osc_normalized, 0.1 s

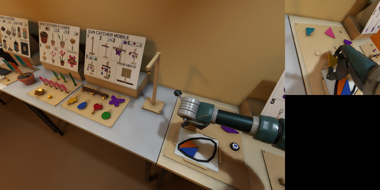R 526 -63 35, 2 11 -99, 65 -75 -7, 25, tips 16 19 106, 16 74 107, 6 44 65, -10 41 58, -21 40 53. Base. Camera 129 30 570, 65 28 -70, 40 -92 0

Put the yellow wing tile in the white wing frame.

[-0.072, -0.041, -0.003, 0.028, -0.021, -0.318, 0.79, 0.000, 0.000, 0.000, 0.000, 0.000, 0.000, 0.000, 0.000, 0.000, -0.006, 0.007, -0.006, 0.000, 0.000, 0.000, 0.000, 0.000, 0.000]
